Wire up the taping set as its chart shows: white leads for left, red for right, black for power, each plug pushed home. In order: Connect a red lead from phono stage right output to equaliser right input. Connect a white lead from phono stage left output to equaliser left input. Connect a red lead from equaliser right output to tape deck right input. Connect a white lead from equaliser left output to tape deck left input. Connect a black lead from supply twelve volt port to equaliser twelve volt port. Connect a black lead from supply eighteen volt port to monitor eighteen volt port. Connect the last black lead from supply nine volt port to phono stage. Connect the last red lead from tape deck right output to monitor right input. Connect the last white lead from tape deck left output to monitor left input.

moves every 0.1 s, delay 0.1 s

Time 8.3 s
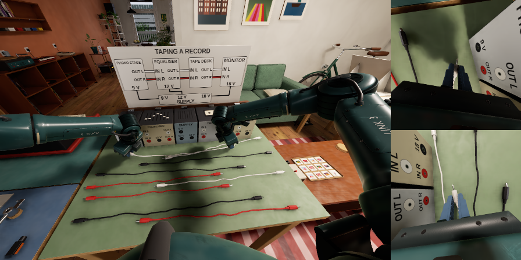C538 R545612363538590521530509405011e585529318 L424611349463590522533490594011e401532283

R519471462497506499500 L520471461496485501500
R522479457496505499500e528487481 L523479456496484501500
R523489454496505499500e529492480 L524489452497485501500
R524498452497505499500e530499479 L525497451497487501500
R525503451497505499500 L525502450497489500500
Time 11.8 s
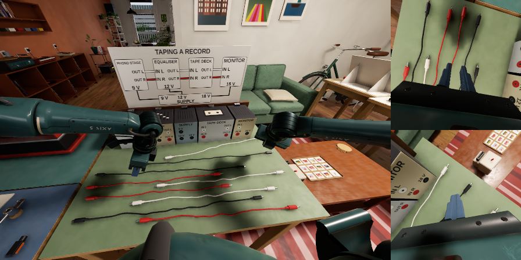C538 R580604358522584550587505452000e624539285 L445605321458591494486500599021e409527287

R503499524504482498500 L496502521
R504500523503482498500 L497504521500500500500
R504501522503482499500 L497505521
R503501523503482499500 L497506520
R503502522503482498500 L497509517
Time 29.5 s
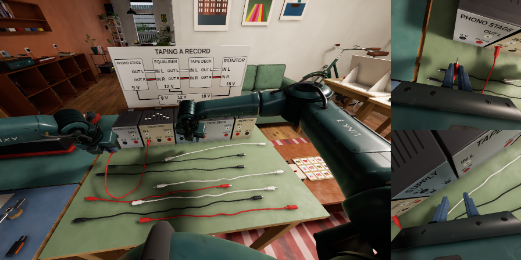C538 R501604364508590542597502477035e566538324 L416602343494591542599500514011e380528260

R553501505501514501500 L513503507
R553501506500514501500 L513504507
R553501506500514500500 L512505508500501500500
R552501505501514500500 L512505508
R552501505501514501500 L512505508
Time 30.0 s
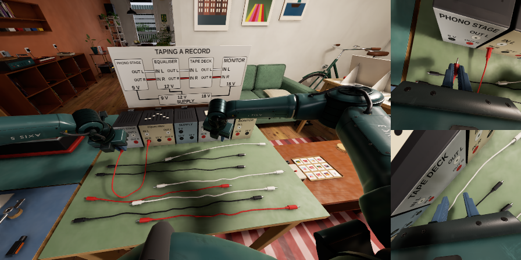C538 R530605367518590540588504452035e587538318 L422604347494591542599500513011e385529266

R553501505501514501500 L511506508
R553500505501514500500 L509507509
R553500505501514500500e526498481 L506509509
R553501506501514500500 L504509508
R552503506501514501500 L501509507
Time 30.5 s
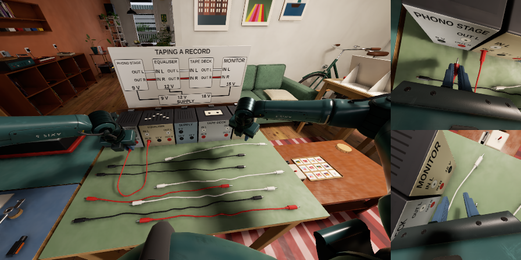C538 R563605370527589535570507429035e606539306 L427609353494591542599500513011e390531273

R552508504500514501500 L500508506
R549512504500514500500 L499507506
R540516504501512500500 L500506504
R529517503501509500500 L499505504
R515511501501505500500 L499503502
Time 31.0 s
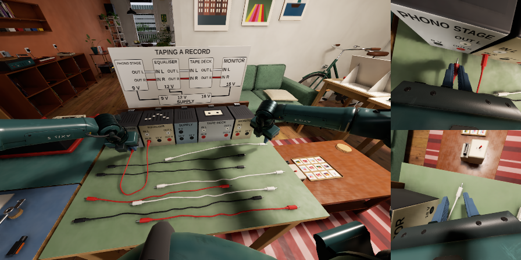C538 R585612372533590529552508415035e613542300 L427612355494591542599500513011e391534275

hold
R500500500500500500500 L500500500
hold
hold
L500499502
L500499505
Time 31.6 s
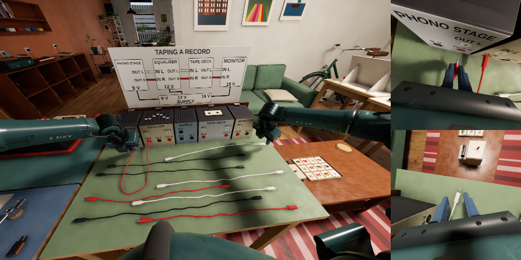C538 R588613373534589529550509414035e614543300 L427613356494591542599500513011e392534275

L500500506
L500500505499499500500
L500499505
L501499505
L500500505
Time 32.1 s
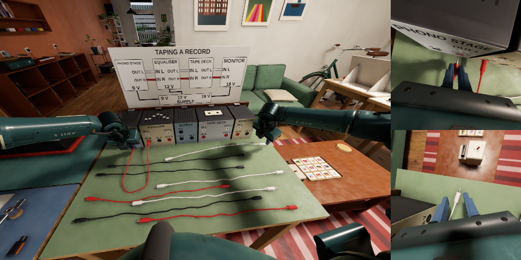C538 R588613373534589529550509414035e614543300 L427612359494591541599500514011e394535277

L499500506
L499500506
L500500505
R500500500 L499501506
L499501507
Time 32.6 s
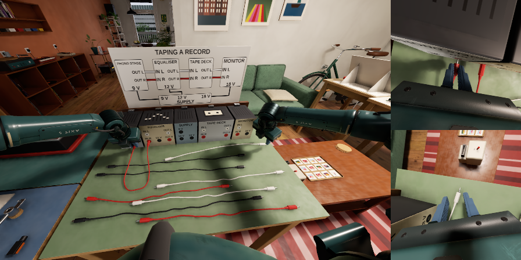C538 R588613373534589529550509414035e613543300 L427612361494591541599500514011e395535279

hold
L499500503
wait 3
L499500504
L499500505
L498500507
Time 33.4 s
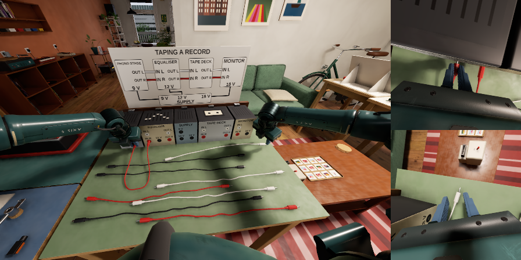C538 R588613373534589529550509414035e614543300 L427612362494591540599500514011e396536279

L498500509
L498501511
L498501512
L498500511
L498500512
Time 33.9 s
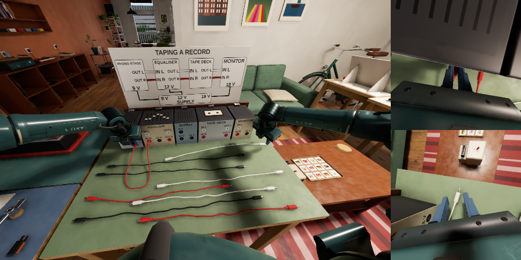C538 R588613373534589529550509414035e613543300 L427612364494592539599500514011e397537281

L498500511
L498500509503500500500
L498500507
L498500506502500500500
hold
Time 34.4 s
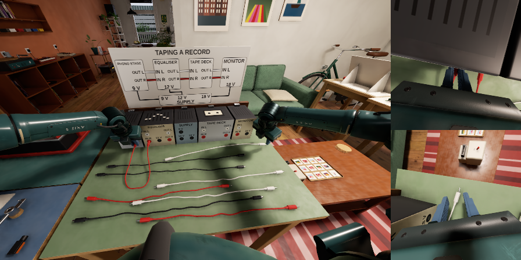C538 R588613373534589529550509414035e613543300 L427612364494592538599500514011e397537281

hold
L499499503502500500510
L499497499
L500486493
L502475486501499501500
L509473481501494501500
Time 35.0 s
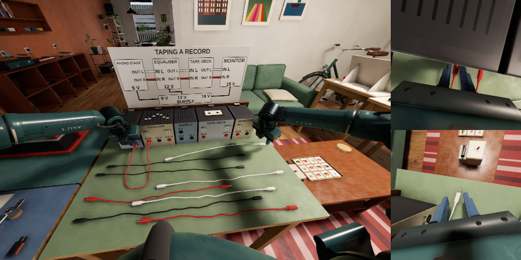C538 R588613372534589529550509414035e614543300 L427608362494592540599500514021e394533277

L516479480500489500500
L518488486500485500500
L519496493500483501500
L518500496500482501500
L516501497500481500500
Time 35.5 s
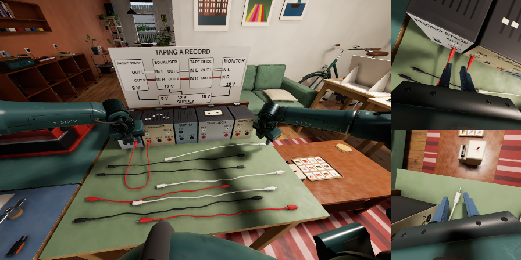C538 R588613373534589529550509414035e614543300 L435601355485591538594501535021e397527279

L514500497500481500500
L514501497500481501500
L514501497500482501500
L514501497500482500500
L513500497500481500500
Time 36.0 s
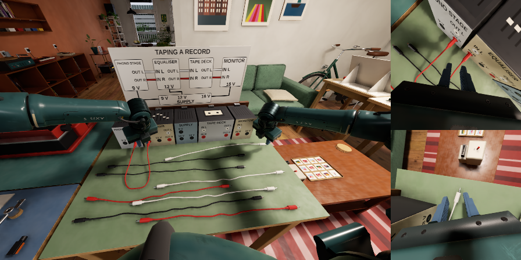C538 R588613372534589529550509414035e614543300 L444601353471591530573501568021e410527287

L513500496500481501500e523499510
L513501496501482501500
L513500497501482501500
L513501497500482500500
L513501496500482500500
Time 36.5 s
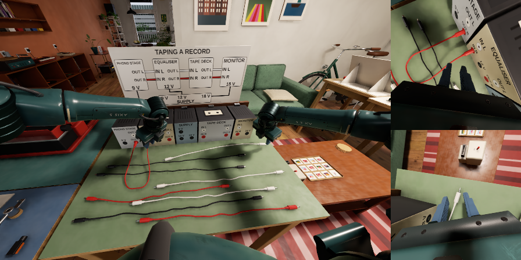C538 R588613373534589529550509414035e614543300 L451601351461590518544501590021e422528292

L513502496500481501500
L513502496500481501500
L513502496500482500500
L513503496500482500500
L513505496500482501500
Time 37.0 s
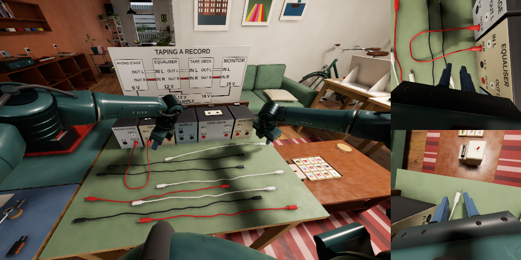C538 R588613372534589529550509414035e614543300 L457602349457590505514501599021e431531295

L514506497501482501500
L514509496501482501500
L513513496500482500500
L511521497500484500500
L508525498500486501500
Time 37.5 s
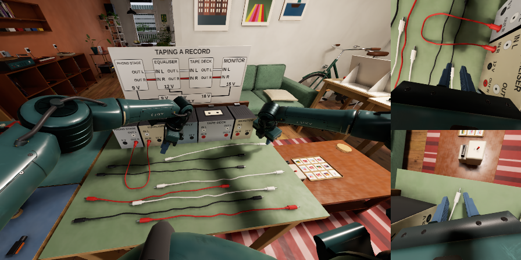C538 R588613373534589529550509414035e614543300 L466607347458590489475501597021e444540298

L505518498500492500500
hold
L500500500501500500500
hold
hold
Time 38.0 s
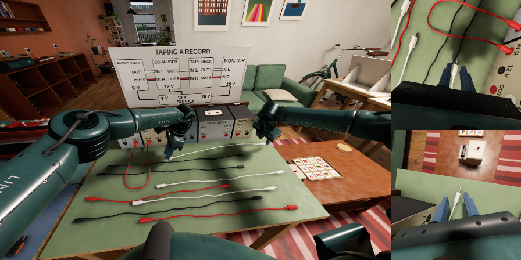C538 R588613373534589529550509414035e614543300 L467614346459590485466500594021e446544298

R499504500500503501500 L500506501500500499500
R498508500500505501500 L501513502500500498500
R498510500499505501500 L501514501
R499510500499505501500 L500510501
R499508500 L498505504
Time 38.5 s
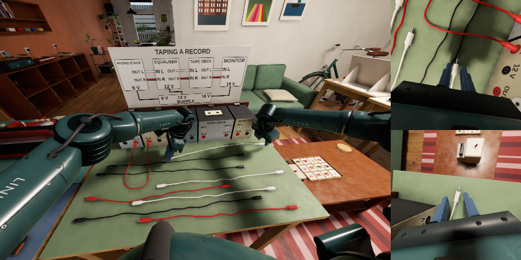C538 R587617372535590526544509411035e612544301 L468618347460591485466501594021e447547297

R499507500500502500500 L497503507
R500507500 L498504506
R500506500 L500505502
R500504500 L500503500
R499503500 L500502500
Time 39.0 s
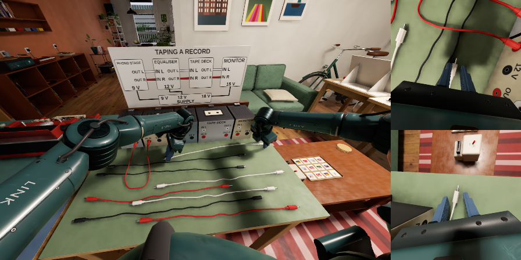C538 R587620372535590525542509409035e611546302 L467620349460590485466500594021e449549297

hold
R500502500
R500502500500500501465 L500502500500500500479
hold
R499502501
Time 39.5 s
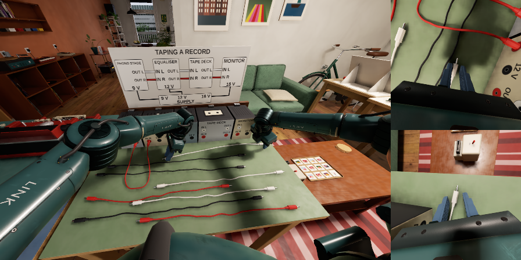C538 R587621372535590525542509409024e611546303 L467620350460591486466500594012e449549298

hold
R500501501
hold
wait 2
R493487496500499500500e502492500 L503488495499502499500
R484474490500498499500 L503474492499505499500
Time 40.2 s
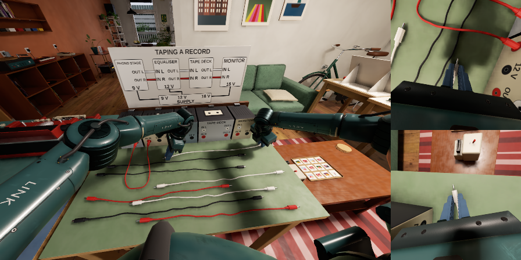C538 R586620372535590525542509410011e611544302 L467620349460590485466500594011e448547297

R471470484500493499500 L494469490500510500500
R461474481499489499500 L485474488500515500500
R455478480499487499500 L480479488500517500500
R453480480499486499500 L478481488500517500500
R453481479499486499500 L478483489500517500500
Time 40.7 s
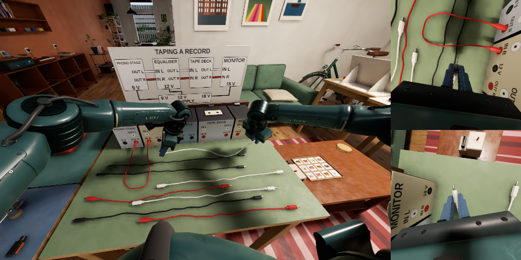C538 R570607364532590530555508417011e610540303 L462607344458591495487500599011e434535296

R453481479499486499500e485488512 L478483489499517500500e470477489
R453481480499485499500 L478484489499517500500
R453481480499485499500 L478484489500517500500
R453481479500486499500 L479484488500518500500
R453482480500486500500 L479484489499518500500
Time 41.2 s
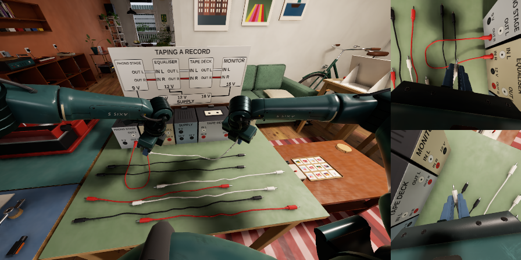C538 R541595351524590537578505438011e598534312 L449597337459591510524500597011e413522287

R452484483499485500500 L478486491499517500500
R450487486499485499500e463489517 L478488492500517500500
R447492491499486499500e457491517 L477491493500517500500
R445497497499486499500e456494515 L477493494499517500500
R445503503499487500500 L477497497499517500500
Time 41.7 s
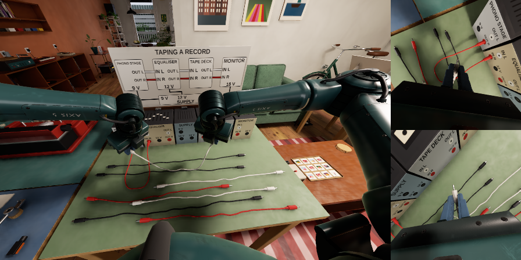C538 R516588344515590541591504459011e582530319 L438590332464591522552500585011e400518278

R446507507500487500500 L477499499500517500500
R446509509500487500500 L476502500500517500500
R446509510500488500500 L476504502500517500500
R446509509500488500500 L475507504500518500500
R446509509500488500500 L475509505500518500500e481508478
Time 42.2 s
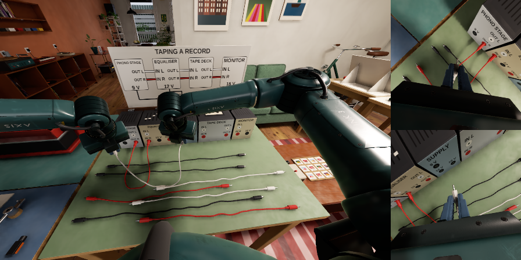C538 R483592347506590542599501484011e552532323 L424590331474591533579501561011e384521263

R446509510500488500500 L475509505500517500500e483508479
R446509510500487500500 L475509506500517500500e484509479
R447509511501488500500 L475510505500518499500
R450511514501489500500 L475510505500518499500
R464513519500492500500 L476509504500517500500
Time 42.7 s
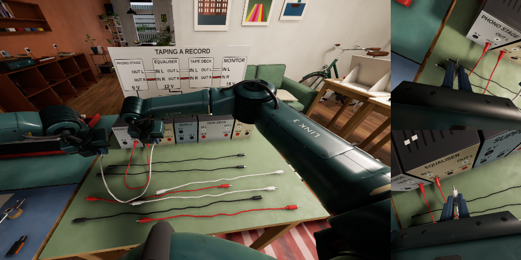C538 R456596351498591542600500504011e531537320 L411595334485591539594500534011e377525253

R480514522500495500500 L478508504501515501500
R492509516 L487504503501509500500
L496501501500503500500
hold
hold
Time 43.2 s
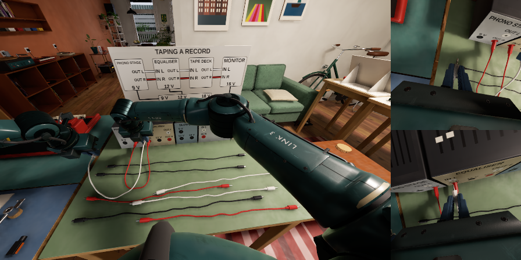C538 R445601358495591542599500513011e520542315 L402598335494591542599500513011e374529247

hold
hold
R500500502
R500501503
R499501503
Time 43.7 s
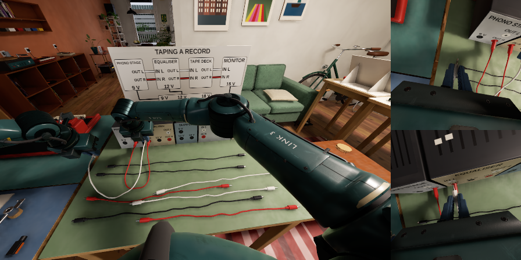C538 R445601359495591542599500513011e520542315 L402598335494591542599501514011e374529247

R499500504
R499500505
R500500505
R500500505
R499500505
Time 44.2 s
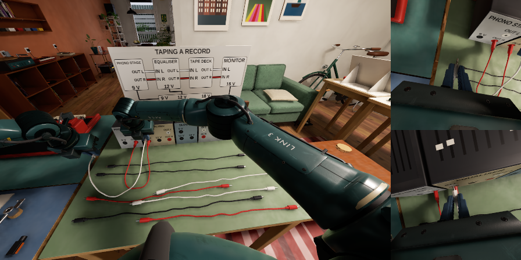C538 R444602361494591541599500513011e518543314 L402598335494591542599501514011e374529247

R499500506
R499500507501500500500
R500500507
R500500505
hold
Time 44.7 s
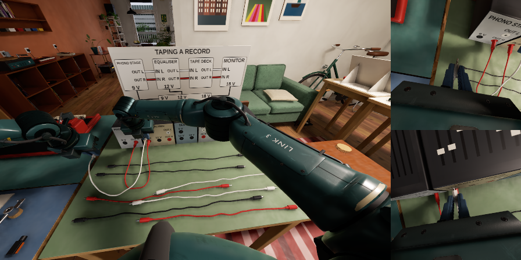C538 R444602363495591541599500513011e517543314 L402598335494591542599501514011e374529247

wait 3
R501500505
R500500508
R500500510
R500501512
R500501513
